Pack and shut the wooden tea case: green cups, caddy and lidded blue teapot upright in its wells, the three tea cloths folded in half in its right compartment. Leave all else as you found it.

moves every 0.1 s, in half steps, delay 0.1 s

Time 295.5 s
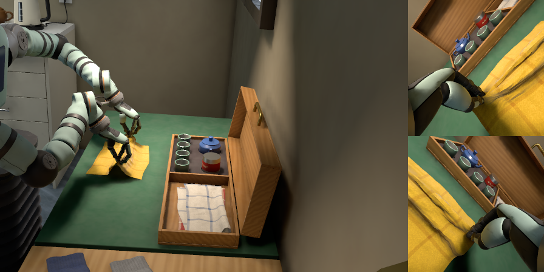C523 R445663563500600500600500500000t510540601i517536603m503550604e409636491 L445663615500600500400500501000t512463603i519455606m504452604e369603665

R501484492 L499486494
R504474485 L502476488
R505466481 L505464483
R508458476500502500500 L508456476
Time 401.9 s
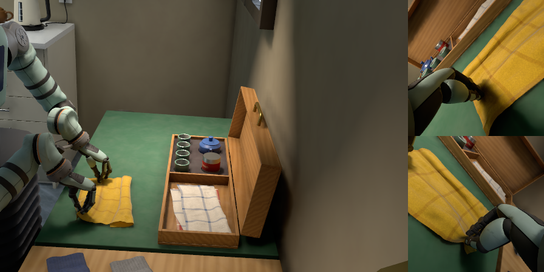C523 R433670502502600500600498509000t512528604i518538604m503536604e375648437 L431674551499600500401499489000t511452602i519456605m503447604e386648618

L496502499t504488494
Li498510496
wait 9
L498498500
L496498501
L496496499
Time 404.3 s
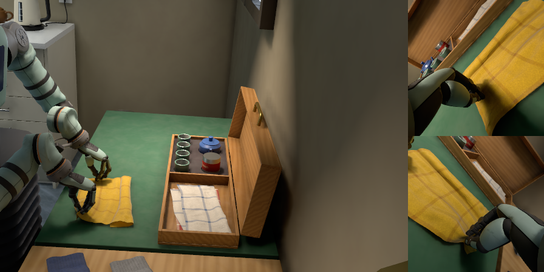C523 R433669502502600500600498509000t512528604i518538604m503536604e375648437 L430672551498600500401498489000t510457601i518457604m503446605e385649617

L487492496i501483502
L485494496500500498500i499491500m500496500
L488500498502500498500t500505500m500499500
L491506497502502498500
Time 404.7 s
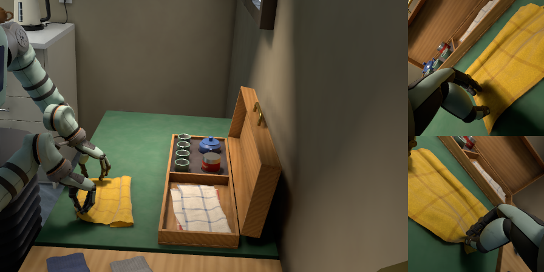C523 R433669502502600500600498509000t512528604i518538604m503536604e375648437 L428671550500600500401500489035t512484603i519438606m503436605e383650616

L496508499t501500501
L498508500t501500501
L498506500
L498502500
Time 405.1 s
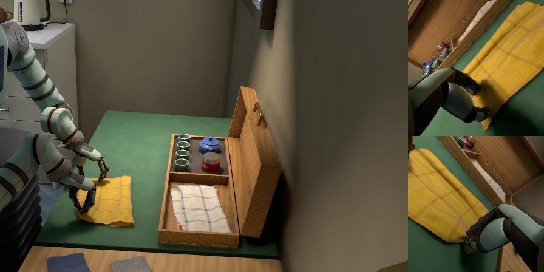C523 R433670502502600500600498509000t512528604i518538604m503536604e375648437 L427674550500600500400500490036t512485604i518437606m503436605e383650617

L498500500
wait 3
L498500500
L498502502
L498504500
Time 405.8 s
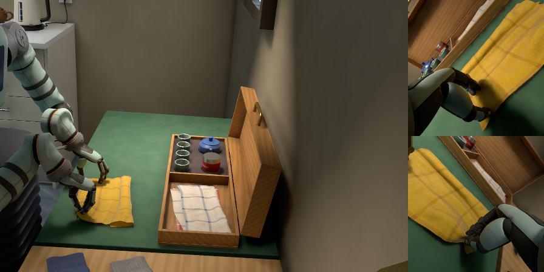C523 R433669502502600500600498509000t512528604i518538604m503536604e375648437 L427674550500600500400500490036t513485605i518437606m503436605e383650617

L498504500
Li499500500
hold
Li499500499
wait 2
Lt500495500i500504500m500505500
Li501507501
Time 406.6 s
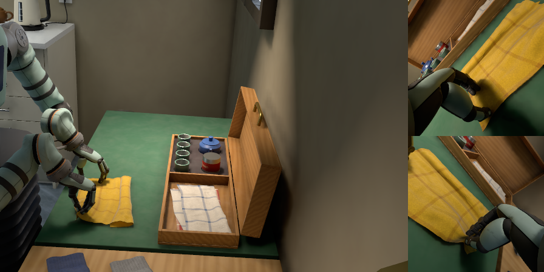C523 R433670502502600500600498509000t512528604i518538604m503536604e375648437 L427674550500600500400500490036t513485604i517437605m503436605e383650617

Li501504501
Lt500499500i500504500m500501500
Lt500494499i500503499m500502499
Lt501483496i499510497m500505498
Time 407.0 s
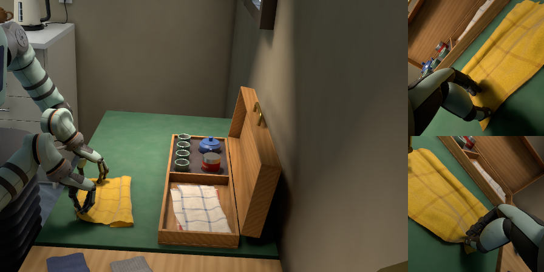C523 R433670502502600500600498509000t512528604i518538604m503536604e375648437 L427674550500600500400500490032t513485605i518443605m503437605e383650617

Lt502474492i499515495m500509497
Lt503471491i499514495m500509498
Li500510497m500507499
Li500506498m500506499
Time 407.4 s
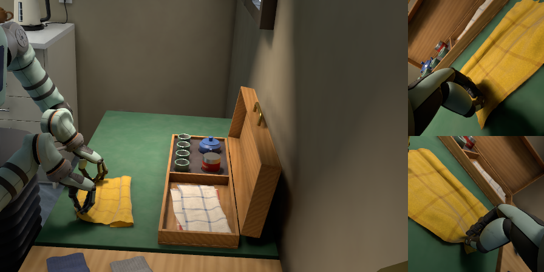C523 R434670502502600500600498509000t512528604i518538604m503536604e375648437 L427675550500600500400500490000t514462599i517455602m503445603e383650617

L496500501t501492498i500508498m500506500
L498496500t499515506i501491504m500499503
L498496500t500505504i500498502m500498502
Lt501493498i500506498m500503499
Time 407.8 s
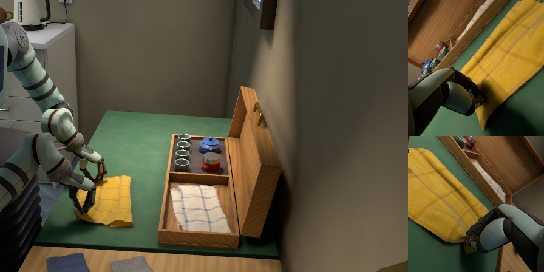C523 R433669502502600500600498509000t512528604i518538604m503536604e375648437 L427675550500600500400500490006t513468603i517452604m503448604e383650617

Lt502480492i499513495m501506498
Lt502482492
Lt499514503i501490502m500495502
Li501488502
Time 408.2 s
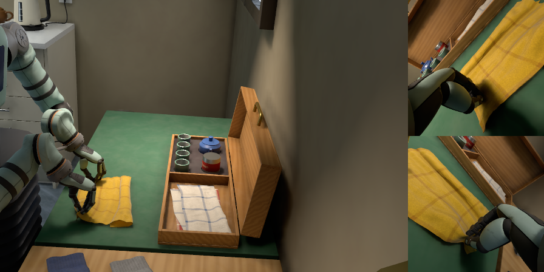C523 R433670502502600500600498509000t512528604i518538604m503536604e375648437 L427675550500600500400500490000t512462601i517455603m504452603e383650617

Li502486502
Lt500508502i501488502
Lt500506502i501491502m500497502
Lt500506501m500497501
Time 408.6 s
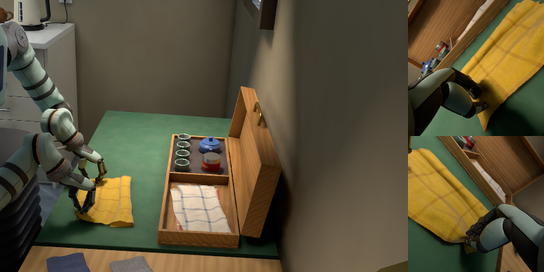C523 R433669502502600500600498509000t512528604i518538604m503536604e375648437 L427674550500600500400500490015t512473604i518445605m503446605e383650617

Lt500506501m500497501
Lt500506501m500497501
L498500500
L500494500t501505501i500496501
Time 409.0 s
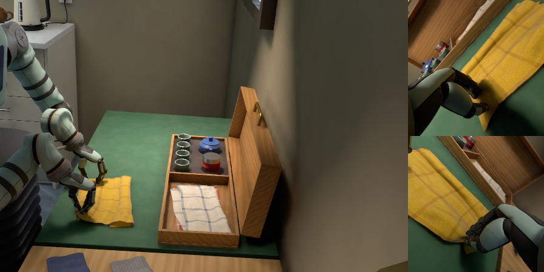C523 R433669502502600500600498509000t512528604i518538604m503536604e375648437 L427674550500600500400500490020t512476604i518443606m504445605e383650617

L500490500i500497501
L498488500t501500500i500502500m499500500
L496488501t500497500i500505499m500501500
hold
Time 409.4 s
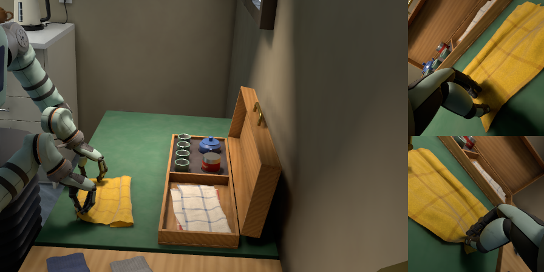C523 R433670502502600500600498509000t512528604i518538604m503536604e375648437 L427672550500600500400500490023t513479605i518442606m503444606e383650616

Li499503499
Lm500501499
hold
Li500501500
Lt500501499i500499500m500498500
Lt500507499i500493500m500492500
L500496500500500498500t499512499i500487500m500487500
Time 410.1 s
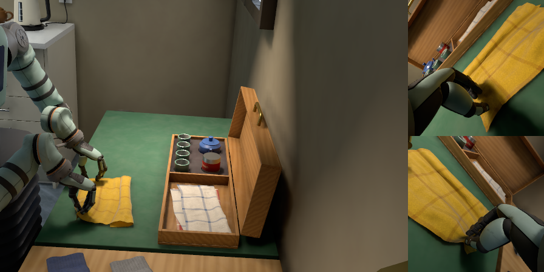C523 R433669502502600500600498509000t512528604i518538604m503536604e375648437 L427672550500600500400500490020t513477605i517445605m503444605e383650616

L502494502501500494500t500517500i500483500m500483500
L502492502501500492500t500515500i500485500m500485500
L502492502501500492500
L504492499501500492500m500496500
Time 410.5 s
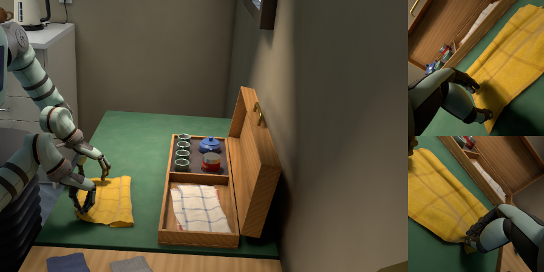C523 R433670502502600500600498509000t512528604i518538604m503536604e375648437 L428671550505600501401505490054t513493604i517427606m503427605e383650617

L504490499500500490500
L504492501500500490500t500501500
L504494501500500490500
L502494502500498490500
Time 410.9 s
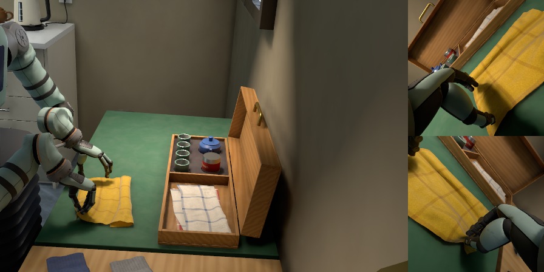C523 R433670502502600500600498509000t512528604i518538604m503536604e375648437 L430670550512599501401512490060t513497604i517424605m503425605e384649618

L500500502
L500506500
L500506500e511492506
L500506500e511492506
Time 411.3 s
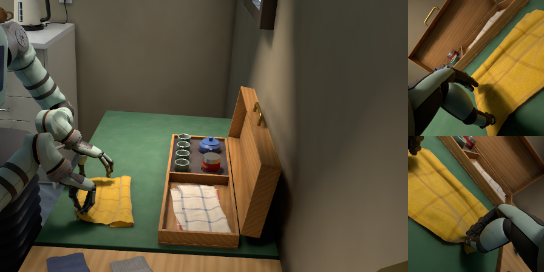C523 R433669502502600500600498509000t512528604i518538604m503536604e375648437 L430671550515599502402515489060t513497604i517424605m503425605e385648618

L500504500e505498503
L498502500
hold
hold
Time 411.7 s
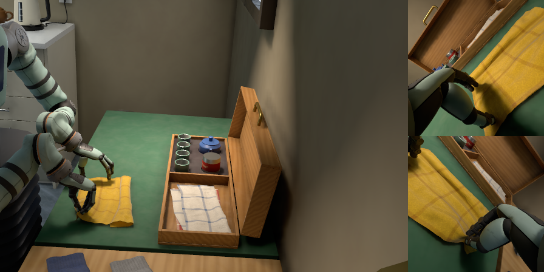C523 R433670502502600500600498509000t512528604i518538604m503536604e375648437 L431672550515599502402515489060t513497604i517424605m503425605e386648619

hold
L498498500
L498500500
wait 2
L500498500
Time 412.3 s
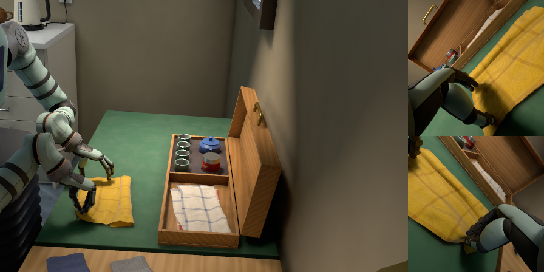C523 R433670502502600500600498509000t512528604i518538604m503536604e375648437 L431673550515599502402515489060t513497604i517424605m503425605e386648619

L502500502
L502498502
L504498501
L508498501
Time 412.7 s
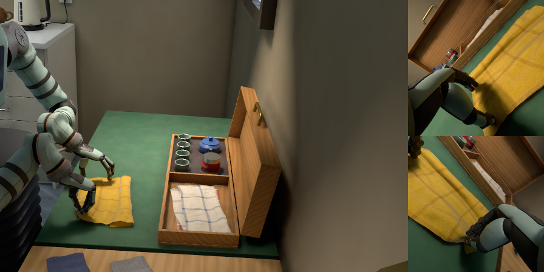C523 R433670502502600500600498509000t512528604i518538604m503536604e375648437 L432673550515599502402515489061t513498604i517424605m503425605e386648619

L511498502
L511498502
L511498502
L511498502t499498500
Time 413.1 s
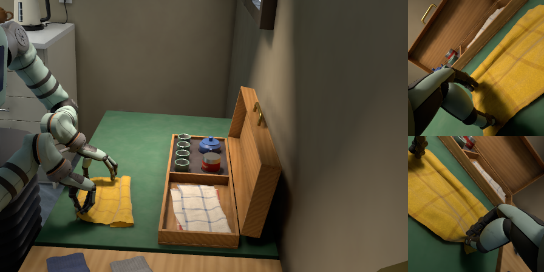C523 R433670502502600500600498509000t512528604i518538604m503536604e375648437 L434673550515599502402515489062t513499604i517424605m503425605e388647619

L509498503
L509498503t500497501
L508498501t500497501
L506498501
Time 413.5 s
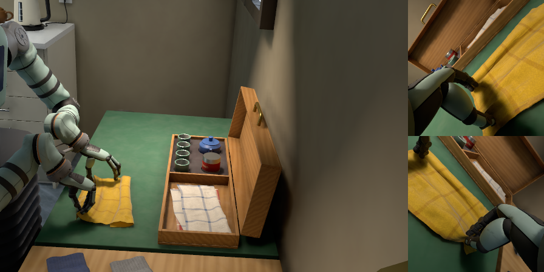C523 R433669502502600500600498509000t512528604i518538604m503536604e375648437 L436673551515599501402515489062t512499605i517424605m503425605e389646619

hold
Lt500496500
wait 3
Lt501497500
hold
Lt500495500i500505500m500505500
L496500501
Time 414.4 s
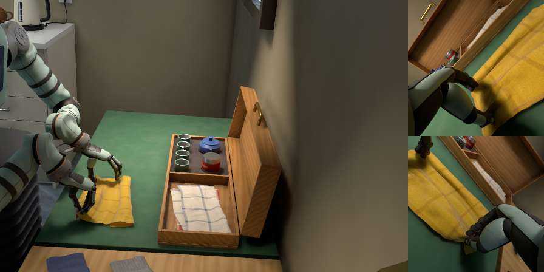C523 R433670502502600500600498509000t512528604i518538604m503536604e375648437 L437673551515599502402515489058t513495605i517425605m503425605e389646620

L496500501500500500500m500505500
L496500501500500502500t500496500i500505500m500505500
L494500499t500496500i500505500m500505500
L494500499500500502500t500496500i500505500m500505500
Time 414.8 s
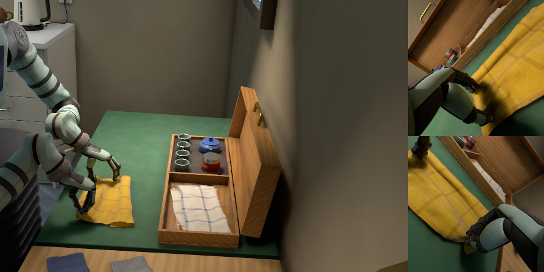C523 R433670502502600500600498509000t512528604i518538604m503536604e375648437 L436673551514599502402514489048t512492605i517432605m503432605e389646619

L494500501t500495500i500505500m500505500
L494500501500500502500i500505500m500505500
L494500499t500495500i500505500m500505500
L494500499500502502500i500505500m500505500
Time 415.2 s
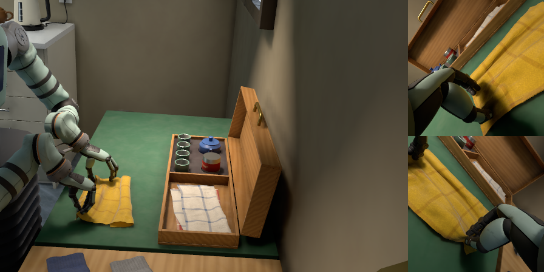C523 R433669502502600500600498509000t512528604i518538604m503536604e375648437 L435673551512599502401512489038t513488605i517437605m503438605e388647619

L494500501t500495500i500505500m500505500
L494500501498500502500t500496500i500505500m500505500
L494500499t500495500i500506500m500505500
L494500499t500495500i500506500m500505500
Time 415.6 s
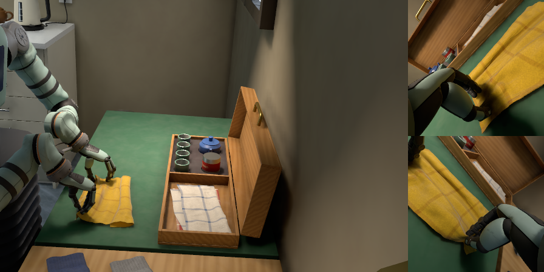C523 R433670502502600500600498509000t512528604i518538604m503536604e375648437 L434674550510599501401510490028t513484604i517443605m503444605e387647619

L496500501500500502500t500495500i500506500m500505500
L496500501t500495500i500506500m500505500
L494500501500500502500t500495500i500506500m500505500
L494500501t500494500i500506500m500505500
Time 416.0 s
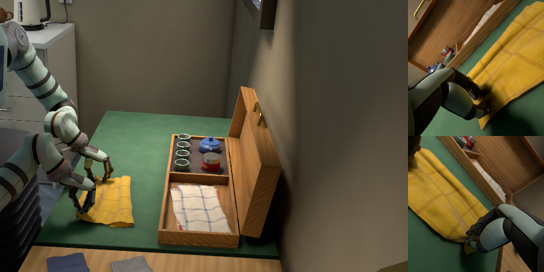C523 R433670502502600500600498509000t512528604i518538604m503536604e375648437 L433674550508600501401508490017t513479605i517450606m503449605e387648618

L496502499t500494500i500506500m500505500
L494502499498500502500t500494500i500506500m500505500
L494502501t500493500i500507499m500505500
L496502501500500502500t500494500i500507498m500505500
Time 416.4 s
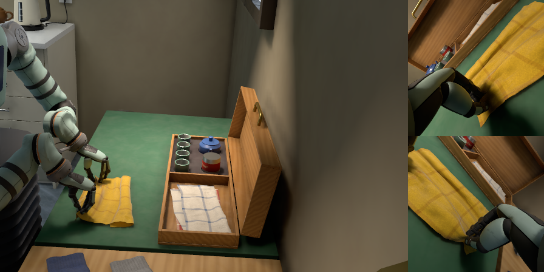C523 R433669502502600500600498509000t512528604i518538604m503536604e375648437 L432674550507600501401507490006t513475605i517457606m503455606e386648618

L496502501t500493500m500506500
Lt500492499m500506500
Lt500493498i500503499m500502499
Lt501486495i499508496m501504497
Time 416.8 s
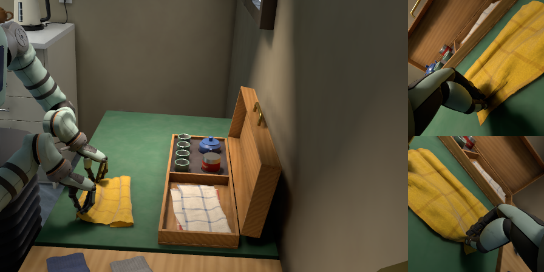C523 R433670502502600500600498509000t512528604i518538604m503536604e375648437 L431674550506600501401506490000t513472605i518460605m504459605e386649618

Lt502479493i498512495m501506496
Lt502478492i498513494
Lt502479493m500506497
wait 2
R500494500 L500498502e507494503
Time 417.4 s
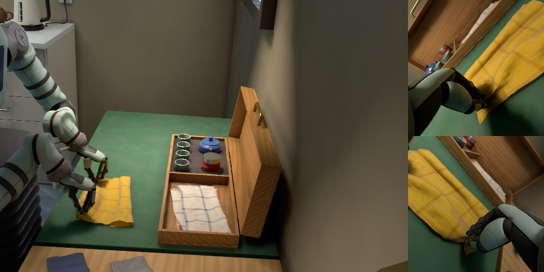C523 R433670502502600500600498509000t512528604i518538604m503536604e375648437 L431674550506600501401506490000t512471605i518460605m503460605e385649618

R502492502 L500494502
R504486501 L498484502
R504480501 L498474500
R507476503 L502468500498500502500
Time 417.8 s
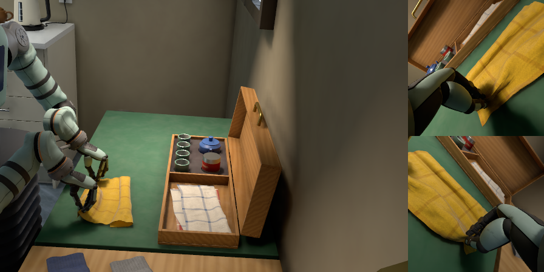C523 R434667503502600500600498509000t512528604i518538604m503536604e377648438 L431671550506600501401506490000t513471605i518460605m503460606e386649617

R509474503500502502500 L506466501
R511474502 L512466502500502502500e513498490
R510476500 L514466502501502504500e517496489
R510476500 L514468502e512498486
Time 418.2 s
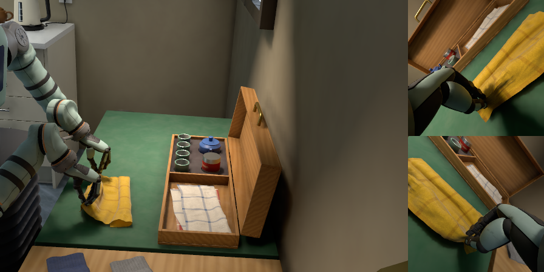C523 R437662503501600500600499508000t512528604i518538604m503536604e380648441 L434664551503600500400503491000t513471605i518460605m503459606e388649614

R509474503500502500500 L512468502500502502500
R507476503 L511470502500502502500
R506480501 L508474501500502502500
R504484501 L506482501500502502500
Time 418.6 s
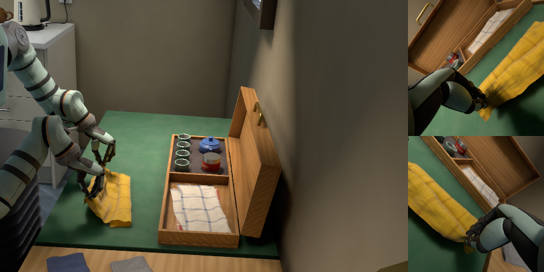C523 R439657503500600500600500507000t512528604i518538604m503536604e383648444 L437658551501600500400501492000t513471605i518460605m503459606e389649611

R502490502 L504488501
hold
R498496500 L498496500
hold
hold
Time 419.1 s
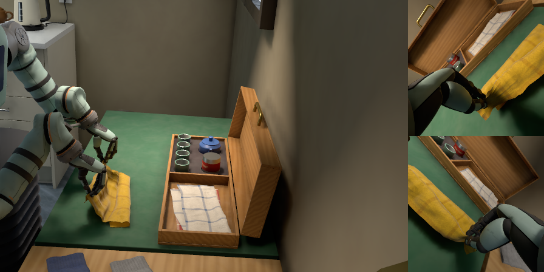C523 R440656503501600500600499507000t512528604i518538604m503536604e383648445 L438657551501600500400501493000t513471605i518460605m503459606e389649610

R500492500 L500492500
R502486500500502500500 L504484499
R506474497500502498500 L506474499500502498500
R510462496499502496500 L510464500499504496500
R512454496499504494500 L514454500499504494500e520492485
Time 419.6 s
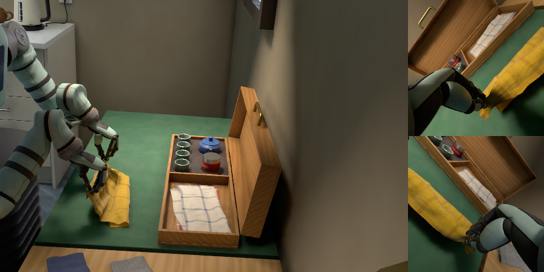C523 R441652503501600500600499506000t512528604i518538604m503536604e386648448 L439653551501600500400501494000t512471605i518460605m503459606e391649607

R512450496501504494500e527496518 L514450500501504492500e523492478
R514448496501504494500 L516448497e520494473
R515448495499504494500 L518448497499502494500e519492469
R517448495499504494500 L518448497499504492500e519492469
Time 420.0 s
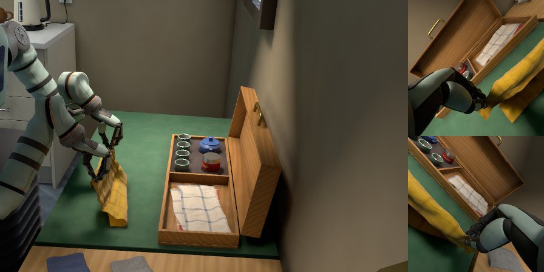C523 R444642502506600501600494503000t512528604i518538604m503536604e391647453 L443642550506600500400506496000t512471605i518460605m503459606e395647601

R517448495499502494500 L518448497501504494500e521490466
R519450495499502494500 L520448497501502494500e523488464
R521450495499502494500 L522448497501500494500e517488457
R521452495499502494500 L524452496501500494500e507492440
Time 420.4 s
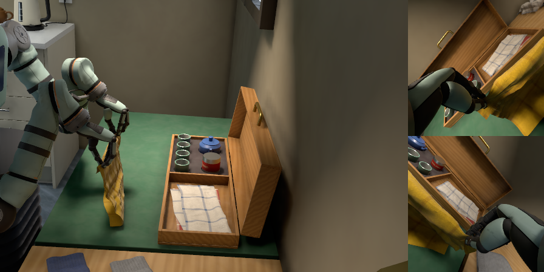C523 R449631500510600500600490501000t512528604i518538604m503536604e398646460 L448632550510599500401510499000t512471605i518460605m503459606e399646591

R523450494499500494500e539472502 L523452494501500494500e507490440
R523452494499500494500e548456468 L523452494501500494500e517482453
R525454494501500494500e548448458 L525452494499500494500e525476468
R527454494501500494500e543448463 L527454494499500494500
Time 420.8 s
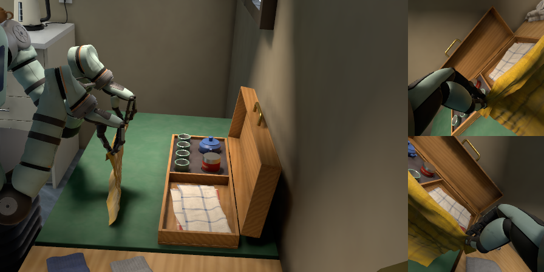C523 R456621499514599500599486501000t512528604i518538604m503536604e407637457 L454621549514599500401514499000t512471605i518460605m503459606e402642579

R528454496e538450470 L530456495501500494500
R532458495499500496500e531456477 L532458497501500494500
R536464494499500494500e523462482 L536462494499500494500e550460533
R541470493e520468485 L541472493e554454546
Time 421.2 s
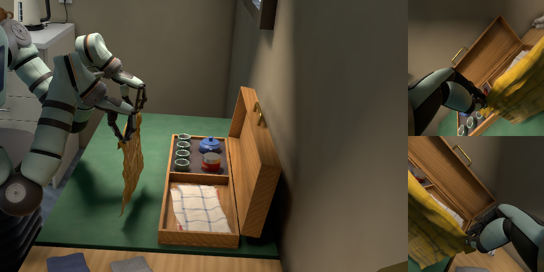C523 R463613497517599500599483501000t512528604i518538604m503536604e415627451 L462612547518598500402518499000t512471605i518460605m503459606e410634580

R545478493e515476495 L545478493e553448554
R547486492 L547486492500500500500e550444561
R548492494502500500500 L550492494e544442560
R548494494 L550494494498500500500e533450543
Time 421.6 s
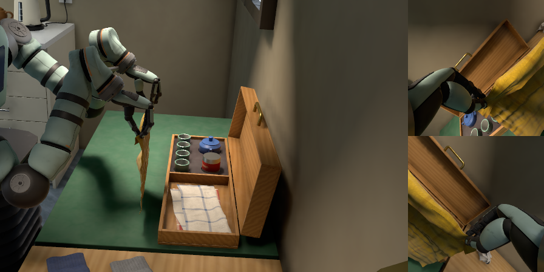C523 R474609496518598500598482501000t512528604i518538604m503536604e418622451 L473609545518598501402518499000t512471605i518460605m503459606e421622591

R547494492500500500500 L548494494
R541496493 L544496495
R536496494 L538496496
R524496496500500500500 L526496498
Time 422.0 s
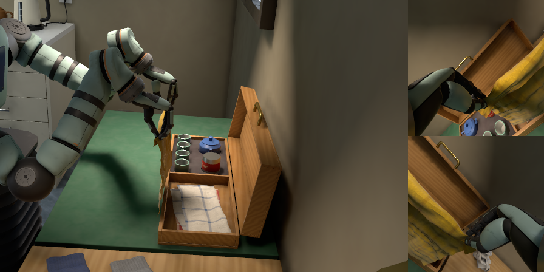C523 R485609494517599500599483501000t512528604i518538604m503536604e420619452 L484608544517598500402517498000t512471605i518460605m503459606e425615594

R512496498 L514498498
R504496501
hold
R496496501
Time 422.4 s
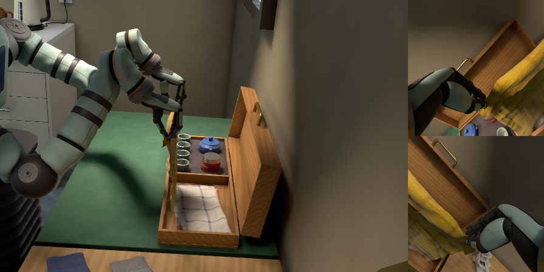C523 R488609494516599500599484501000t512528604i518538604m503536604e421618452 L488608543518598500402518498000t512471605i518460605m503459606e426614594

hold
hold
hold
hold
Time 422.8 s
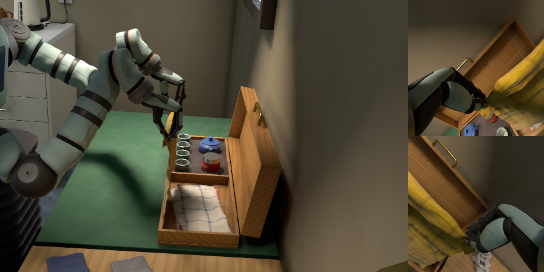C523 R488609494517599500599483501000t512528604i518538604m503536604e421618452 L487608543518598500402518499000t512471605i518460605m503459606e426614594

L498496502500500502500
hold
hold
L496498501
